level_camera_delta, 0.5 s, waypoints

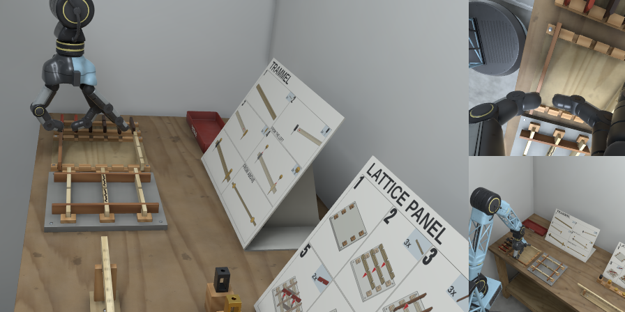R -326 511 1318, -2 100 -1, 88 2 48, 16, tips 0 -21 158, 30 123 159, 0 18 160, -30 124 157. Camera 569, 4 38 93, 99 -11 0

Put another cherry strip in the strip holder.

R541501441500434499501t500500500i500503497m500500499r500500500
